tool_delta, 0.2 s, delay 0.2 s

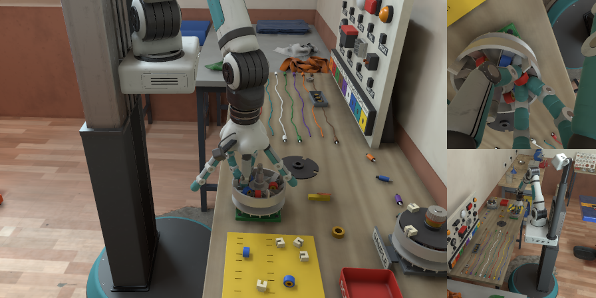R 42 484 693, 1 100 4, -7 -4 100, 11, tips 0 -13 147, 106 -35 135, 8 12 147, -7 10 147, -104 -34 137. Base. Camera 565, 0 51 86, 100 0 0

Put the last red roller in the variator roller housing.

R501500500500502500502t500499500i500500499m500501500r500501500l499500499
